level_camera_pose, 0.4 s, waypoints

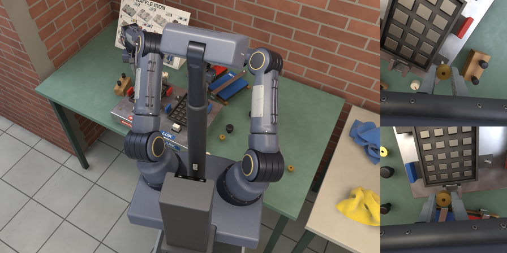R 38 1108 1081, 0 100 0, -84 0 54, 26. L -258 1111 1193, 0 100 0, -100 0 9, 25. Base. Camera 2096, -1 79 61, 100 1 0
R510777520500600500416500554026 L435778548500600500400500509025 B500500500

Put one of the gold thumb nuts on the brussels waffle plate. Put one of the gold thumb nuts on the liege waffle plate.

R487775522500600501401500487000 L435778548500600500400500509000
